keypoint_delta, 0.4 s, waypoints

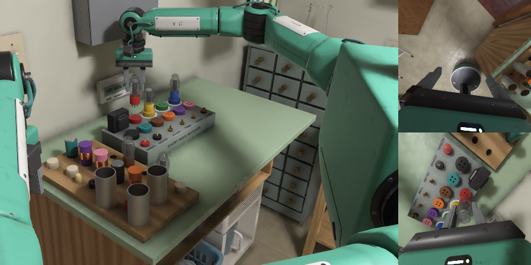R -174 497 1172, 1 100 -1, -99 0 -15, 36. L -250 408 461, 0 100 0, 14 0 99, 110. Base. Camera 1572, 3 49 87, 100 -6 0

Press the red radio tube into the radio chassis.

R500533500490500501510500503 L500500500 B500500500
